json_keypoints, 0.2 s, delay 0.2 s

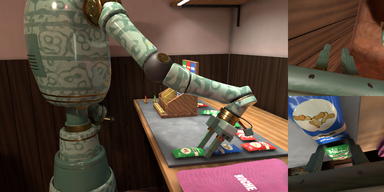R 189 -586 828, -48 31 -82, -54 -84 0, 53. L 205 230 646, 16 58 -80, -57 -61 -56, 26. Base. Camera -414 -1008 1179, 62 75 -22, 77 -64 -2
{"right": {"points": [246.3, -623.5, 926.0, 208.6, -555.2, 827.7, 168.7, -616.9, 827.6]}, "left": {"points": [185.9, 160.0, 741.8, 192.1, 215.9, 633.3, 218.3, 244.0, 659.1]}, "base": [0.0, 0.0, 0.000]}

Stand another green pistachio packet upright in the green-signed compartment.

{"right": {"points": [256.2, -589.9, 966.0, 227.3, -531.8, 858.9, 190.4, -593.0, 859.5]}, "left": {"points": [185.9, 160.0, 741.8, 192.1, 215.9, 633.3, 218.3, 243.9, 659.1]}}
